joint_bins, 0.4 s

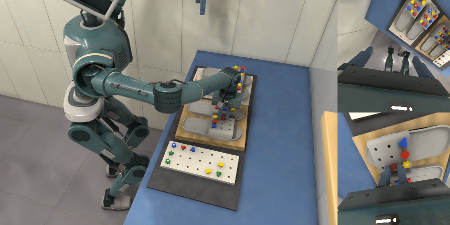R joints 103 41 -113 82 -78 77 -33, 534 -254 96, 0 0 -100, -95 32 0, 19. L joints 141 23 -125 72 -44 97 -143, 485 168 383, 0 0 -100, 0 -100 0, 110. Torso joints 343. Base. Camera 242 -1096 971, 5 71 -70, 100 -9 -1

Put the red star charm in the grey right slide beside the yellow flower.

128 129 128 129 128 128 128 79 128 128 128 129 128 128 128 255 128 128 128 128
